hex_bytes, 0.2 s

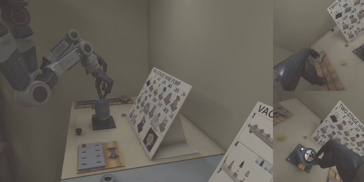R -167 308 1016, -17 99 -2, 95 17 25, 0, tips 15 37 124, 17 53 126, 7 45 63, -10 43 56, -22 42 51. L -243 240 1280, 1 100 -1, -97 1 -22, 81, tips 15 1 124, 24 -95 125, 6 -95 125, -10 -41 66, -21 -39 60. Base. Camera 1308, -1 27 96, 100 2 0

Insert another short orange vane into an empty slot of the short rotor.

7F680581B800800800FEE8017F280080080D80C80080081B8037FF80E7FA7F4819800800800800800800288800800800800800800800800800800800800800800800800800800
